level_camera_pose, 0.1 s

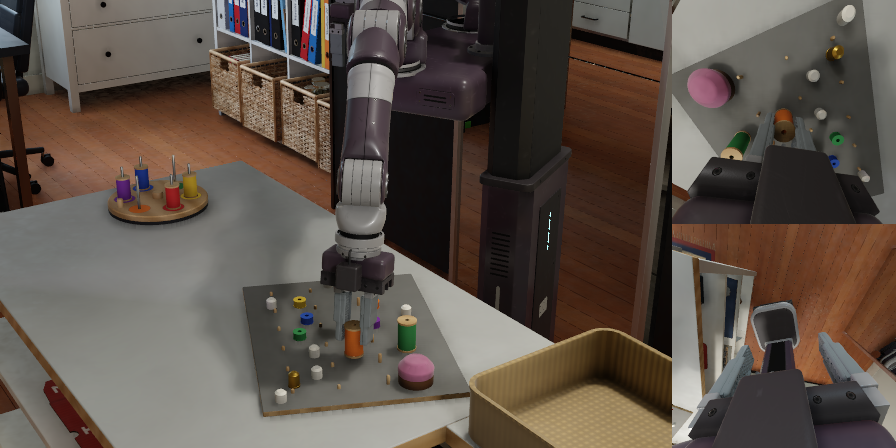R 25 571 2293, 0 100 0, 50 0 86, 94. L 19 738 1319, -6 99 -13, -92 0 39, 27. Base. Camera 789, 0 39 92, 100 1 0
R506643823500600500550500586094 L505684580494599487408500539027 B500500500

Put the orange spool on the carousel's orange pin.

L505675580494599488408500539000
